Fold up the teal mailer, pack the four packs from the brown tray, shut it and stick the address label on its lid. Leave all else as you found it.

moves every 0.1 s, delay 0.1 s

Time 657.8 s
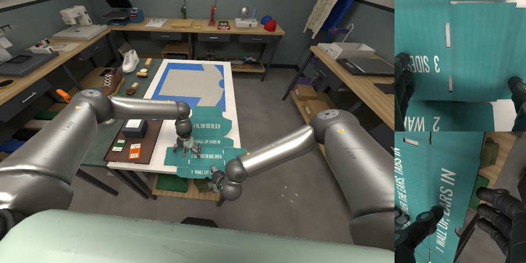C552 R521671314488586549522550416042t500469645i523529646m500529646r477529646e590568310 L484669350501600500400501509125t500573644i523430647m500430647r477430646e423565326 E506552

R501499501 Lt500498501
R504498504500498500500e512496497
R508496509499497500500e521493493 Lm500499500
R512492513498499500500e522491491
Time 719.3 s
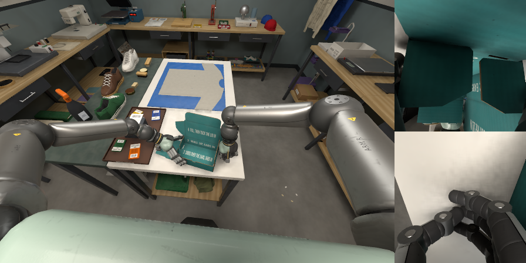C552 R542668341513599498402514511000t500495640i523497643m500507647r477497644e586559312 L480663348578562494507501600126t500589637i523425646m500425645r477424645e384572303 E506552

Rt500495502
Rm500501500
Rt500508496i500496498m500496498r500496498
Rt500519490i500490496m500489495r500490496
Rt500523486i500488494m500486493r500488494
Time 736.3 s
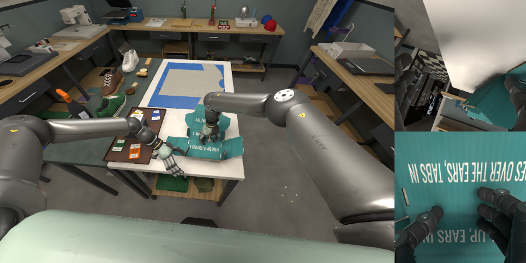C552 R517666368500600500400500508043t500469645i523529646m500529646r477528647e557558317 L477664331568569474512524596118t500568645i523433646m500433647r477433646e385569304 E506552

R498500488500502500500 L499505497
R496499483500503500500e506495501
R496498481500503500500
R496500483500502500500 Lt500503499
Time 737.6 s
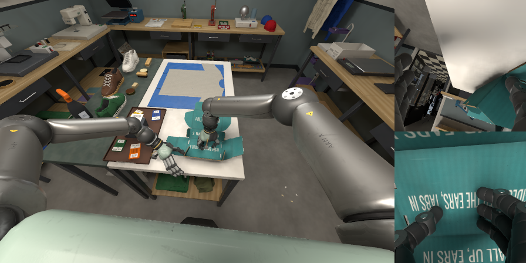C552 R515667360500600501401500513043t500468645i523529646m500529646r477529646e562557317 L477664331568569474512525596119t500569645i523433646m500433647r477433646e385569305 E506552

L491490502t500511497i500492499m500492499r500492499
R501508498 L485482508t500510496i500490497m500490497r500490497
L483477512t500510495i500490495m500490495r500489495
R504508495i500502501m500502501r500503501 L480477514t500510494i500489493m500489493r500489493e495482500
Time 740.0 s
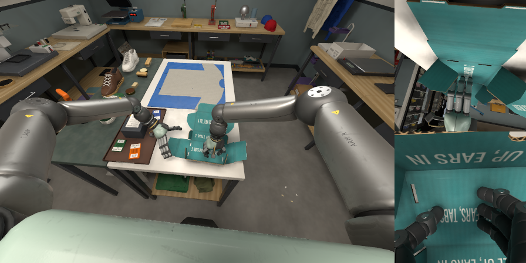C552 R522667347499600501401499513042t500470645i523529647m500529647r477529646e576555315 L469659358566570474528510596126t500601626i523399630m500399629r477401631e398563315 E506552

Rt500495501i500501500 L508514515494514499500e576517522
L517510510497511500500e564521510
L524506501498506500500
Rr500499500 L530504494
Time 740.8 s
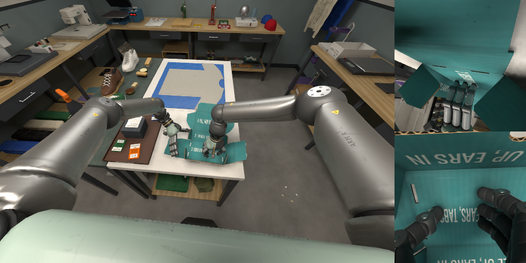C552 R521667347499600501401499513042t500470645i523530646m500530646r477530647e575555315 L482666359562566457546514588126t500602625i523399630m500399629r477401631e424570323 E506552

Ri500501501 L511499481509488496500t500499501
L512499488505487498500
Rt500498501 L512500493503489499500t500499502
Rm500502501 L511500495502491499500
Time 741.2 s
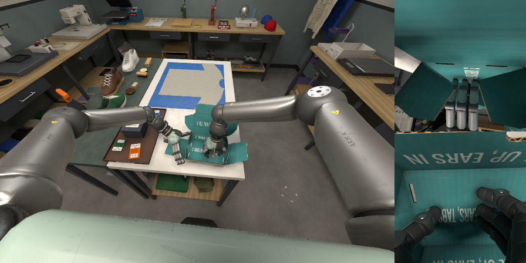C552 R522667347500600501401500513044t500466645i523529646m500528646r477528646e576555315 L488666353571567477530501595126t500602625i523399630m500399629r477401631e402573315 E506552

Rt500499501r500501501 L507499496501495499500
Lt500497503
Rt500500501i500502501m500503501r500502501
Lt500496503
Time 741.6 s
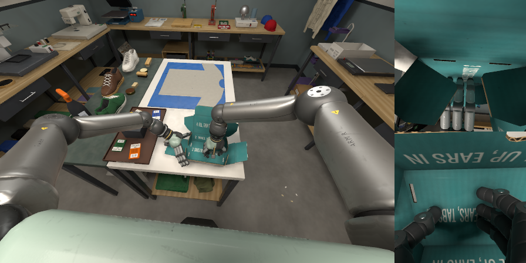C552 R522667347500600501401500513044t500467645i523529646m500528646r477528646e576555315 L490666352573566485520500598126t500603625i523399630m500399629r477401631e397575311 E506552

Rt500500501 Lt500496503i500502501m500502501r500502501
R503508498t500501501m500503501 L503500499500501500500t500493505i500506503m500506503r500506503
Ri500502501 L504499500t500499500i500509505m500509505r500509505
Rt500501500m500503501 L504498501500500499500i500510506m500510506r500501500
Rm500503501r500502500 L504498501i500510507m500510507r500498499
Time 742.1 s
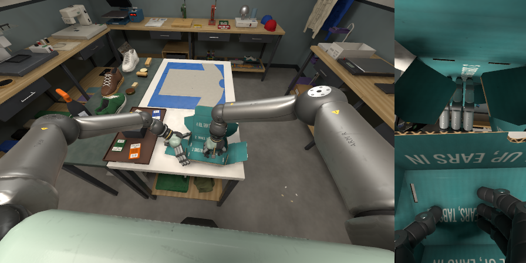C552 R522667347500600501401500513043t500467646i523530647m500529647r477529647e576555315 L490666352574566485520500598126t500600627i523404633m500404633r477405633e397575311 E506552

Rt500501500 L503499502500500499500t500502499i500511508m500511508
Rm500503501 L503498502i500511508m500505504
Rt500501500 L503498502500499499500i500512507m500498498
L503498502i500512505
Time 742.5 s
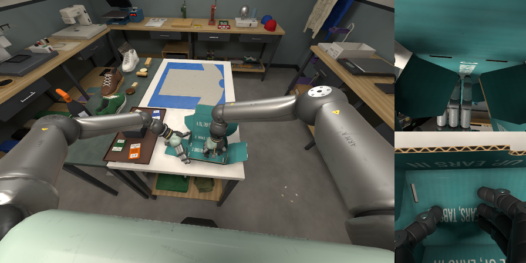C552 R522667347500600501401500513043t500468645i523530647m500529647r477530647e576555315 L490665353575565486518500598126t500603625i523417642m500414640r477404633e397576311 E506552

Rm500503501 L503498501500499499500t500492506i500503501m500508504r500505503
L503497502t500483512i500506502m500515508r500510506
Rt500502500 L503497502500499499500t500475515i500510503m500520510r500514508
Ri500500501 L504497502500499499500t500478513m500517507r500511506
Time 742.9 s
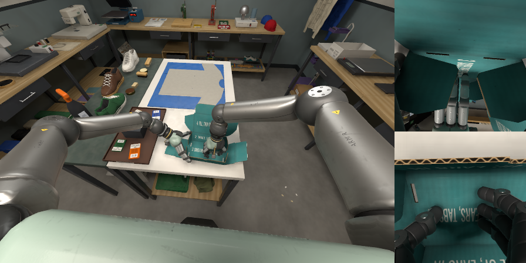C552 R522667347500600500401500513043t500468645i523530647m500530647r477530647e576555315 L490664354576563487517500599126t500600626i523426646m500414639r477406634e396576311 E506552

Rr500500501 L505498501500499499500t500478512i500515505m500516507r500513506
L505498501500499499500t500480510i500520505m500514505r500513506
L505499501t500483508i500522505m500512505r500512505
L505499502499499499500t500482507i500525502m500514503r500512505
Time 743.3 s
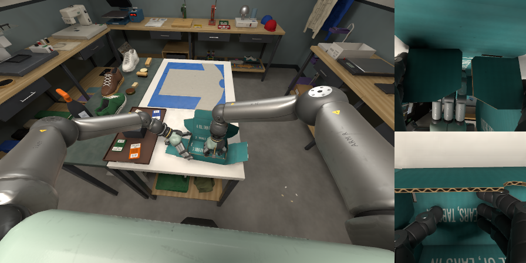C552 R523667347500600501401500513043t500469645i523528647m500529647r477529647e576555315 L491663355578562489514500599126t500579640i523433648m500431648r477424643e396576310 E506552

L504499502t500482506i500525501m500514502r500510504
Ri500503500m500504500r500502500 Lt500482507i500525501m500515502r500508504
Ri500503501 Lt500483507i500520502m500514502
Ri500504501 Lt500491504i500517502m500510501r500502501
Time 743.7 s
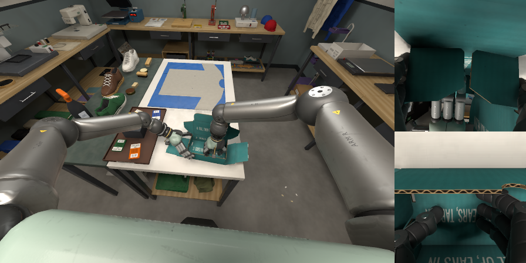C552 R523667347500600501401500514042t500469645i523528647m500529647r477529647e576555315 L491663356578561489514500599125t500577642i523435648m500434648r477433648e396577310 E506552

L501499499500500500500t500497502i500513502m500505501r500498500
Rm500502501 Lt500497501i500512501m500503500r500497499
Li500513502
Rr500502501 Lt500487506i500520501m500510500r500506501
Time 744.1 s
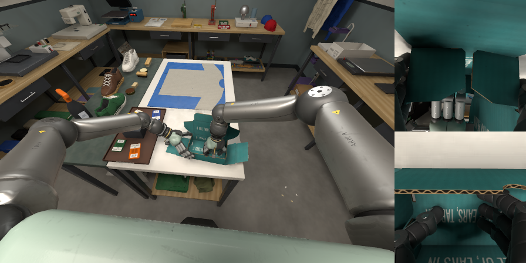C552 R523667347500600501401500514044t500470645i523529646m500531646r477530646e576555315 L491663356579561490513499599126t500581641i523436648m500435647r477432648e395577309 E506552

Rt500500499m500501501 L501499499500500500500
Ri500504501
L501499500r500504501
Rm500501501
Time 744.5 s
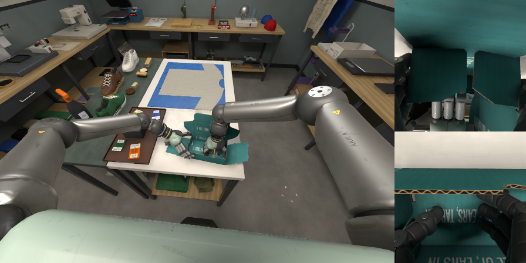C552 R522667347499600501401499514043t500469644i523529646m500531646r477529646e576555315 L491663355579561490513499599126t500582641i523437647m500436646r477435648e395577309 E506552

Rt500499501
Rm500500501 Lt500493503i500509501m500504500r500502500
Ri500505502 Lt500499500i500499500m500499500r500499500
Lt500501500
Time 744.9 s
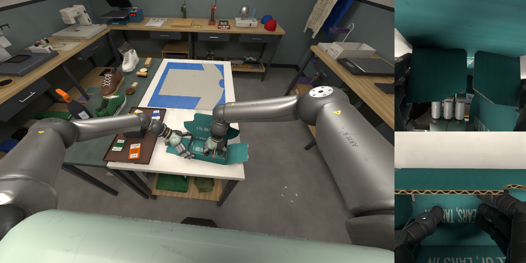C552 R522667347499600501401499514043t500469644i523529646m500530646r477529647e576555315 L491663355579561491513499599126t500583641i523437647m500436646r477435648e395577309 E506552

Lr500499500
Ri500506502m500500501 Lt500501500i500500501m500500501r500499500
hold
Lt500502498i500497500m500497500r500496500
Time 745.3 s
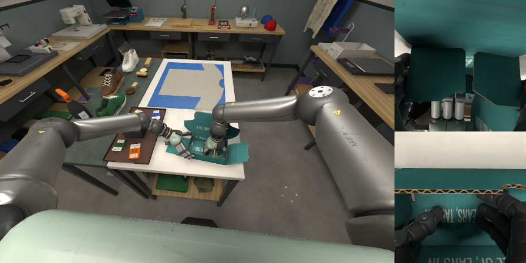C552 R522667347499600501401499513043t500469645i523528647m500530647r477529647e576555315 L491663356579561490513499599126t500586639i523434647m500434646r477433648e395577309 E506552

Li500497500m500497500r500496500
Rt500499501i500507501r500503500 Lt500502499m500497500r500497500
Li500499500m500499500
Rm500499500 Li500501500
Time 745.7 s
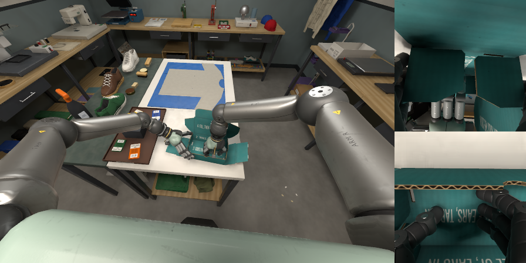C552 R522667347499600501401499513043t500469645i523528647m500530647r477529647e576555315 L491663356579561490513499599126t500589637i523431647m500430646r477427647e395577309 E506552

Rt500498501i500507501 Lt500498501m500501500r500502501
hold
Lt500497501r500503501
R501506497 Lt500497502
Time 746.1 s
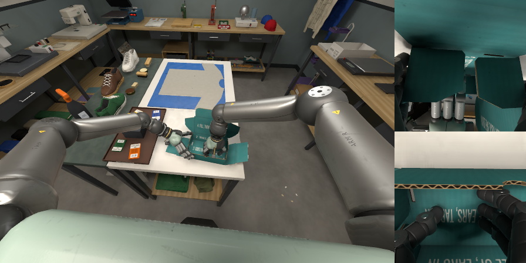C552 R522667347500600501401500513043t500469645i523529646m500530647r477531647e576555315 L491663355579561490513499599126t500590637i523432647m500431646r477427647e395577309 E506552

R501502497r500500501 Lt500497502r500503501
R501494497 Lt500497502r500503501
R501484497t500498500 Lt500496502
R501472498t500500499i500498500r500499500 Lr500504501
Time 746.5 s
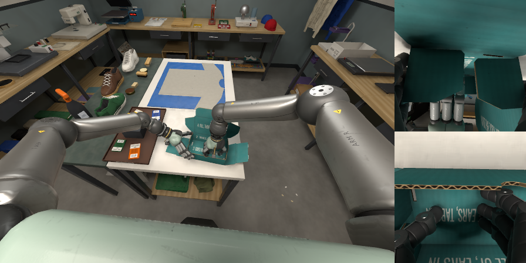C552 R522665346500600500401500513044t500468646i523535648m500529647r477531647e576554314 L491663355579561490513499599126t500589637i523432647m500431646r477428648e395577309 E506552

R501464499t500501499i500495499r500498499 Lt500497502
R504458499 Lt500497502
R510456499500501500500e514471495 Lr500503501
R523463499500502501500i500498500e524474491
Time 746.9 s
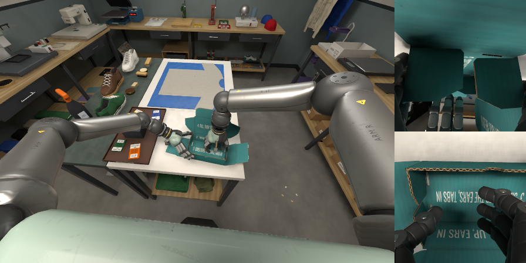C552 R523649346500600501401500513043t500469645i523531647m500529647r477529647e580545314 L491663355579561490513499599126t500588638i523432647m500431646r477429648e395577309 E506552

R539477499500504502500
R551487499500505504500
R554494497500504504500
R553496494501503505500
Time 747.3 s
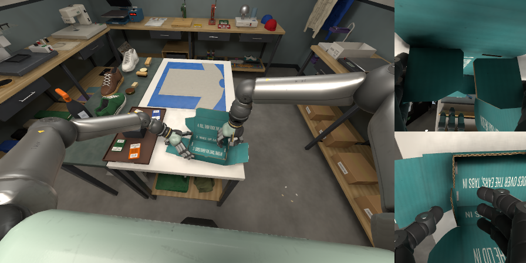C552 R540640346496600501402496519043t500469645i523530647m500529647r477529646e596537308 L491662355579561490513499599126t500588638i523432647m500431646r477429648e395577309 E506552

R552499491501501506500e546500469
R553501488501500507500e546501464 Lt500497502
R552501487501500508500e544504460 Lt500496502
R547505488502501512500
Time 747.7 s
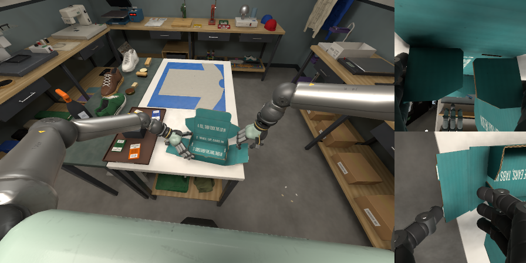C552 R563640342486599503403486520043t500469645i523529647m500529647r477529646e616538293 L491663355579561490513499599126t500587638i523432647m500431646r477430648e395577309 E506552

R538510491504500519500 Lt500496502
R527517493505500521500 Lt500496502
R516524495504500520500 Lt500496503i500500501
R507527498503500515500 Lt500496503
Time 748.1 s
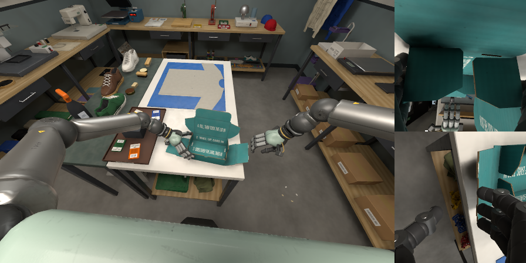C552 R576644340464593508409463519043t500469645i523529647m500529647r477529646e633545274 L490663355578561490513499599126t500586639i523431647m500431646r477430648e394577309 E506552

R503525499502500509500 Lt500495503r500502502
R500517499 Li500501500
R499507499501501501500
R499501499 L499500499r500505502
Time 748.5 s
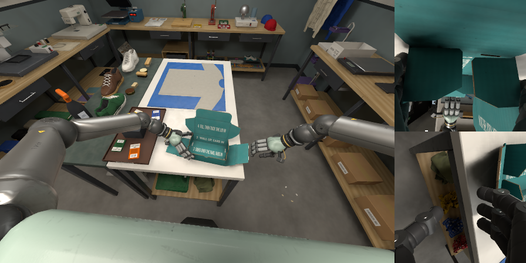C552 R578655339450586510416449518043t500469645i523529647m500529647r477529646e635552270 L491663355579561490513499599126t500585640i523431647m500430646r477427648e394577309 E506552

Lr500506502
Li500501500r500507502
hold
Li500501500
R499499500 Lt500497501
Lr500506501
Li500501500
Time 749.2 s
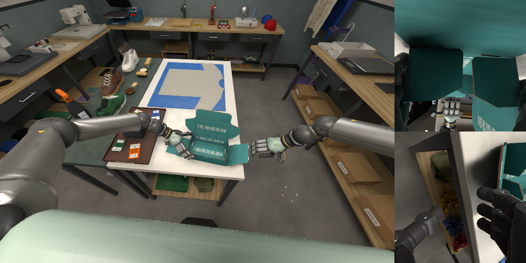C552 R578655339450586511416449518043t500469645i523529647m500529647r477529646e635553270 L491663355579561490513499599126t500584640i523431647m500430646r477429648e394577309 E506552

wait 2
Lr500504501
Lt500497502
Lt500496502
Li500501501r500503502
R499499499
R495500501 Lt500496502r500503502
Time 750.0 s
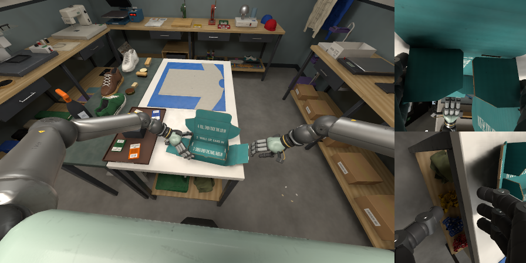C552 R578655340450586511416449518043t500469645i523529647m500529647r477529646e635553270 L491663355578561490513499599126t500584640i523432647m500430646r477430648e394577309 E506552

R489500502500501499500
R486495503500501498500e495496512 Lt500496502
R484488503499501497500
R482483503499500496500 Lt500495502
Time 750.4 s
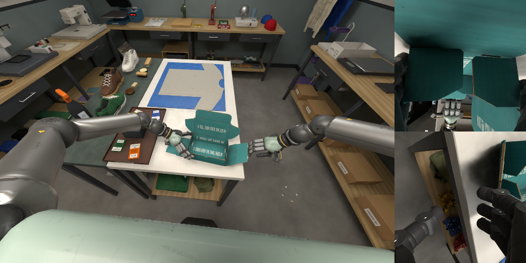C552 R575654341451587511416450519043t500469645i523529647m500529647r477529646e634552272 L490663355578561490513499599126t500583640i523432647m500430646r477429648e394577309 E506552

R480482504499500494500r500501500 Lt500495503
R479482504498500492500
R478483504498500491500
R477485504498500489500r500501501 Lt500495503
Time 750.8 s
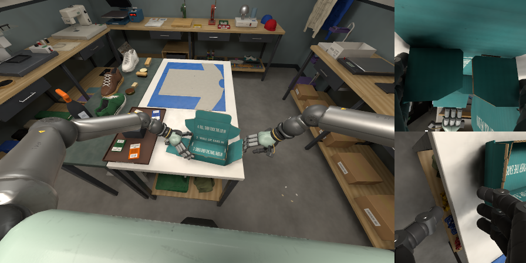C552 R567647343459590510412457520043t500469645i523529647m500529647r477529646e631548277 L490663355578561490513499599126t500583641i523432647m500430646r477429648e394577309 E506552

R477486504497500489500 Lr500505501
R478489505497500489500
R480493504498500490500e473488528 Lt500496502
R483495503498500492500e474488524 Li500502500
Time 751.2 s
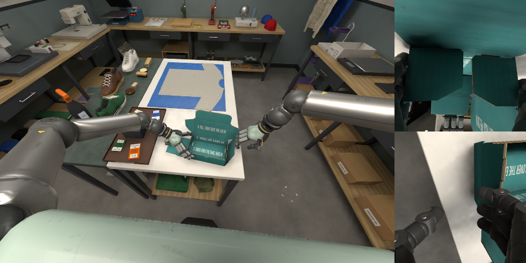C552 R558642345473596506406473522043t500469645i523529647m500529647r477530647e622543289 L491663355579561490513499599126t500583641i523431647m500430646r477430648e394577309 E506552

R486496502498500493500e477492520 Lt500497501
R491497501499500495500
Rr500501499 Lt500498501i500501500
hold
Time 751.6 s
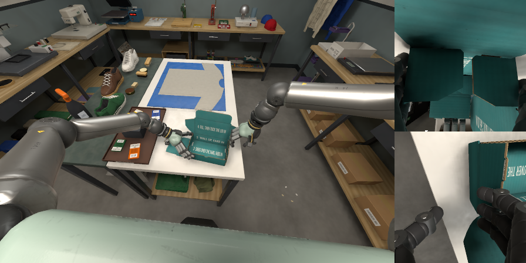C552 R552640346484599504404483522043t500469645i523529647m500529647r477530647e613539296 L491662355579561490513499599126t500583641i523432647m500430646r477430648e394577309 E506552

Lr500503501
hold
hold
hold
Lr500502502
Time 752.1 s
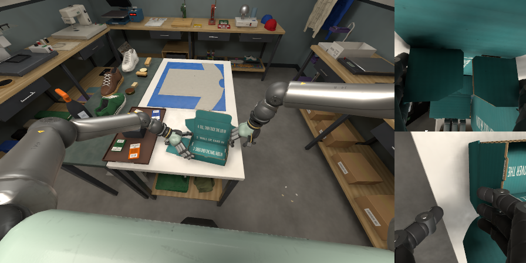C552 R552640346484599504404483522043t500469645i523529647m500529647r477530646e613538297 L491662355579561490513499599126t500583640i523432647m500430646r477430648e394577309 E506552

R500500498r500500501 Lt500498501
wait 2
R497501499500501500500 L502499500t500496502i500503500m500503500r500507502
R495502498500502500500 L503499501499500500500m500502500
R493503498 Lr500507502
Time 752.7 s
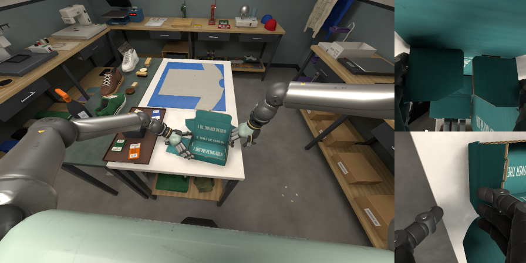C552 R551640346483599504404483523043t500469645i523529647m500529647r477530647e613539297 L491662355579561490513499599126t500583640i523432647m500431646r477428648e395577309 E506552

R491504500 Lm500501500r500506501
R490504500500500501500 Li500502501
R489505499500500502500 Lr500506501
R488506499501500503500r500500499
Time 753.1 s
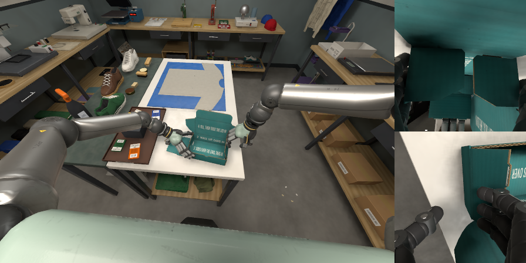C552 R548642346483598504405482524043t500469645i523529647m500529647r477529647e611540298 L491662356579561489513500599126t500583640i523433646m500432646r477431648e395577309 E506552

R489506498501500504500 Lr500505502
R493504498 Lt500496503m500501501
Rm500501500r500501500 Li500502501
Ri500501500 Lt500495503
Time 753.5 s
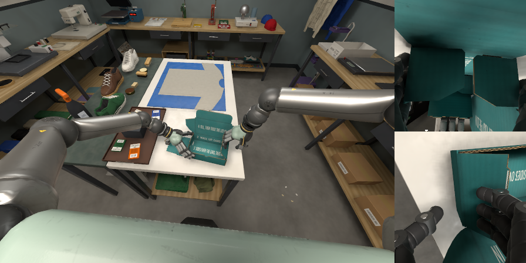C552 R543644346479598505406478524042t500469645i523529647m500529647r477529646e611543299 L491662356579561489513500599126t500584640i523433647m500432646r477431648e395577309 E506552

hold
R499500499501500501500m500502500r500501501 Lt500495502m500501500
R495505498502500506500i500502500 Lt500496502
R491510497503501511500
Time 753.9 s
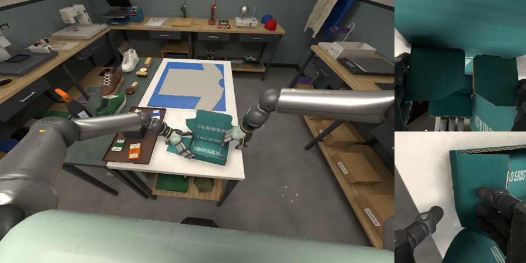C552 R543645346477597506406476524042t500469645i523528647m500529646r477528646e611543299 L491662356579561489513500599126t500584641i523433647m500432646r477431648e395577309 E506552

R490514496503501513500m500502500r500502501 Lt500497501
R490517496504500513500 Lt500497501
R492518497503500509500 Li500502500
R494516498501500504500m500500501r500503500
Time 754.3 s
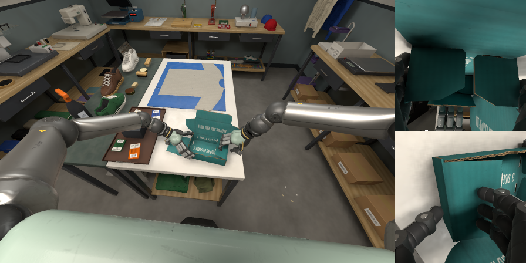C552 R539650345462592510411460523043t500469645i523530647m500530646r477528647e617551293 L491662356579561489513500599126t500584640i523434647m500432646r477431649e395577309 E506552

R497509499i500499500m500499500
R499504499500500500500
hold
Rr500499500
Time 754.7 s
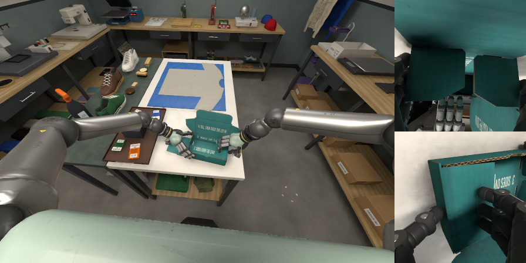C552 R537654345458590511413456523043t500469645i523530646m500530647r477531647e618555293 L491662356579561489514500599126t500584640i523434647m500433646r477432649e395577309 E506552

Rt500501500i500498500m500498500 Lt500496502
R499503499499500496500t500505500i500495500m500495500r500495500e490496509
R498506499498500492500r500495500
R499508499497500490500t500499500i500500501m500499500r500495500 Lt500495503
R499510499497500490500t500505499i500498499m500498499r500498499 L500500499
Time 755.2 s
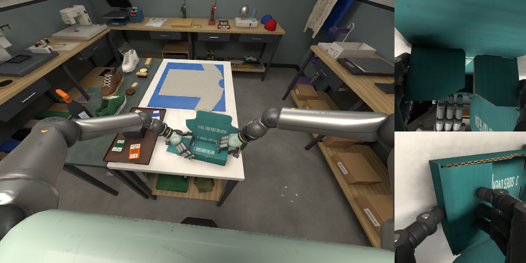C552 R537657345462592510411461524040t500471645i523528647m500528647r477528647e615555296 L491663356579561489514500599126t500584640i523434647m500432646r477431649e396577310 E506552

R500510499498500491500
R501509499498500492500t500506499i500497499m500497500r500498500
R502508499498500494500
R502507499499500495500i500498500r500497500 Li500501500
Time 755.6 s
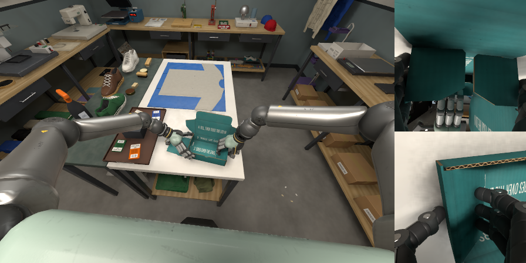C552 R537660345474596507407473525035t500473644i523526646m500526646r477526646e608554301 L491663356579561489513500599126t500583641i523434647m500433646r477431649e396577310 E506552

R502506499t500503500i500498501m500497500 Lr500504501
R501504499i500497500r500497499
Rt500503500m500497500r500497500
Rt500504499i500497499m500497499r500497500 Lt500496502i500501501
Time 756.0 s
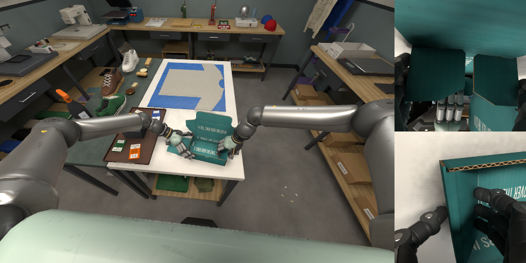C552 R538663345478597506406477525031t500475644i523524646m500524646r477524646e605555303 L491663356579561489513500599126t500583641i523434647m500432646r477431648e396577309 E506552

R501500499t500505499i500496500m500496499r500496500
R501499499t500506498m500496499
Rt500507498i500496499m500496499r500496499 Lt500497502
Rt500508498i500496499m500495499r500495499 Lr500505502
